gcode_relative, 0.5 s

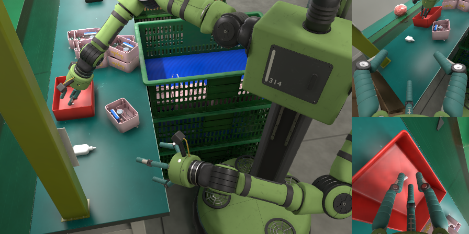R 344 -717 40, 34 -43 -84, 52 -66 55, 30. L 444 -243 131, 6 -94 -34, -98 -13 17, 102. Camera 829 108 867, -56 -39 -73, -56 83 0

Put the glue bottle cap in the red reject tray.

T1 G91 G1 X-20.0 Y24.5 Z79.1 A0.3 B0.2 C0.0 S102.0
